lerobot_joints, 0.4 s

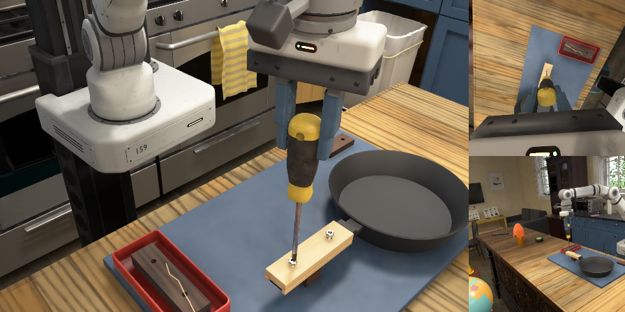R joints 16 36 54 0 89 58, 675 -173 249, 1 0 -100, -96 -29 -1, 31. Torso joints 487. Camera 896 -503 508, -57 59 -58, 72 70 0
{"j1.pos": 15.6, "j2.pos": 36.2, "j3.pos": 54.3, "j4.pos": -0.1, "j5.pos": 89.1, "j6.pos": 57.7, "grip.pos": 28, "t1.pos": 487.0}

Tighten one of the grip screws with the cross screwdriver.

{"j1.pos": 15.4, "j2.pos": 36.4, "j3.pos": 53.8, "j4.pos": -0.3, "j5.pos": 89.3, "j6.pos": 1.5, "grip.pos": 20, "t1.pos": 487.0}
